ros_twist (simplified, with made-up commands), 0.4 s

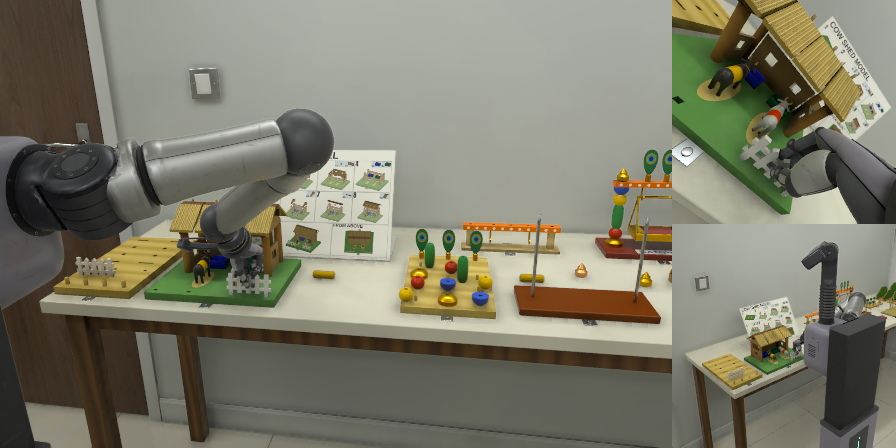R 443 -210 825, 7 0 -100, 99 -11 7, 0, tips 13 37 102, 21 45 105, 5 46 105, -9 37 47. Base. Camera -542 -605 1296, 93 19 -32, 19 -98 -3

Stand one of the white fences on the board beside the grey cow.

twist: {linear: {x: -0.005, y: -0.007, z: 0.001}, angular: {x: -0.01, y: -0.12, z: 0.00}}
gripper: {position: 0.000}
thumb: {thumb_x: 0.001, thumb_y: 0.004, thumb_z: -0.002}
index: {index_x: -0.001, index_y: 0.001, index_z: 0.003}
middle: {middle_x: 0.000, middle_y: 0.000, middle_z: 0.000}
ring: {ring_x: 0.000, ring_y: 0.000, ring_z: 0.000}
cmd_vel: {linear: {x: 0.000, y: 0.000}, angular: {z: 0.000}}
